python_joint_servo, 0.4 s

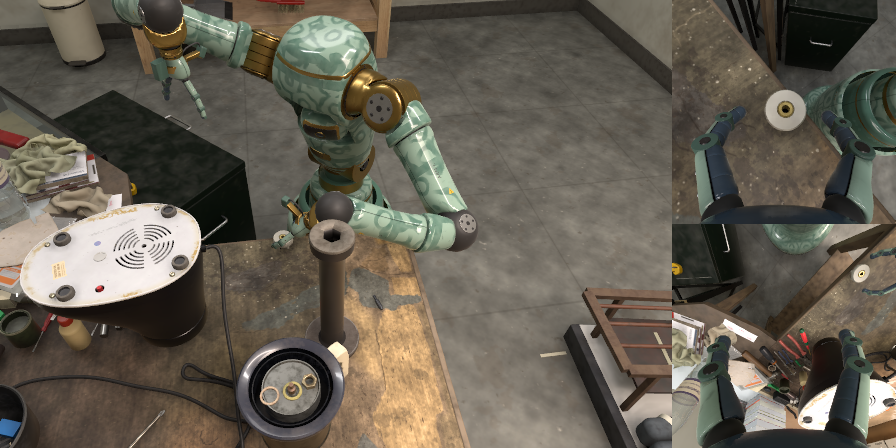R joints 137 40 -88 106 124 -105 -19, 352 -104 268, 0 0 -100, 0 100 0, 83, tips 0 -50 96, 0 49 97. L joints 32 54 -22 132 89 -78 56, 332 101 38, 4 -67 -74, -100 -7 0, 61, tips 0 36 97, 0 -35 97. Torso joints 186. Camera 819 583 776, -56 -41 -72, -60 80 1
right.servo_j([2.394, 0.700, -1.531, 1.857, 2.166, -1.840, -0.323])
right.gripper.move(0.083)
right.move_thumb(0.000, -0.050, 0.096)
right.move_index(0.000, 0.049, 0.097)
left.servo_j([0.556, 0.935, -0.390, 2.298, 1.545, -1.366, 0.984])
left.gripper.move(0.061)
left.move_thumb(0.000, 0.036, 0.097)
left.move_index(0.000, -0.035, 0.097)
torso.move(0.186)

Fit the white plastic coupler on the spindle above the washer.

left.servo_j([0.528, 0.907, -0.431, 2.284, 1.481, -1.340, 0.967])
left.gripper.move(0.057)
left.move_thumb(0.000, 0.034, 0.096)
left.move_index(0.000, -0.033, 0.097)
